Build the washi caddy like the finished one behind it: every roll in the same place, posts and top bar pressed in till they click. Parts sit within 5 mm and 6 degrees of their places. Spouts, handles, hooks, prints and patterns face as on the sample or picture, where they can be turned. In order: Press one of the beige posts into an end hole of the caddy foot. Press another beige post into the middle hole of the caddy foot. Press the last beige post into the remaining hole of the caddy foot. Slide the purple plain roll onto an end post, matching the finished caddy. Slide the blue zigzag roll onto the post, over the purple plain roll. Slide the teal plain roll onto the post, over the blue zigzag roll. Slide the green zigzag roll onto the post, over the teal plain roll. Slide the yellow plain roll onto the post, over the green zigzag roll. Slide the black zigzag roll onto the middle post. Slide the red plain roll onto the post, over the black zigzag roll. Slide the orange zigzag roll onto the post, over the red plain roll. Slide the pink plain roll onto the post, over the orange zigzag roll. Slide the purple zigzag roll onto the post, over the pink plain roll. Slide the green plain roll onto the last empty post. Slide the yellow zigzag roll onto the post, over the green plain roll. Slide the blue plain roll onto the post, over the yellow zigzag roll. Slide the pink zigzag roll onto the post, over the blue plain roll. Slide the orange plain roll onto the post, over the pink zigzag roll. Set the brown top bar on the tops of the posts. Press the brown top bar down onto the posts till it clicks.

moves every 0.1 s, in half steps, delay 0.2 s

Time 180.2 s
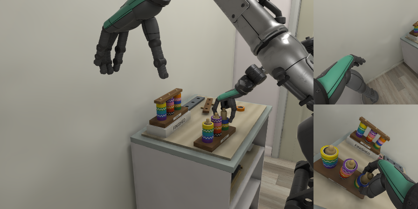C522 R564612500494599492420500560038t515517624i524571625m506571626r490543556l478542551e661549530 L487525373500600501583501444096t515512623i521394624m504394625r487393622l472396602e549532309

R500476500t500490500i500512500m500512500r500499502l501497503
R498456502t500488500i500514500m500514500r500498506l501497504
R494428509t500492500r500499504l501499505
R486408520500498498500r500497504l500500504
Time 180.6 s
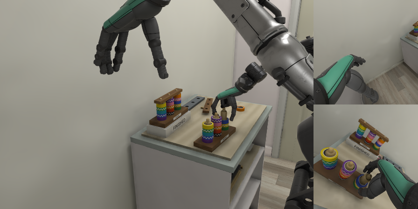C522 R564609500494599492420500560055t515511625i524581625m506580626r490542557l478540553e661549530 L487525373500600501583501444096t515512623i521394624m504394625r487393622l472396602e549532309

R469418543500496498500r500499505l500500502
R454442566502496498500m500501500l500500502
R443466582502496498500r500501503e473482505
R437480590502496498500l501500502e463488503
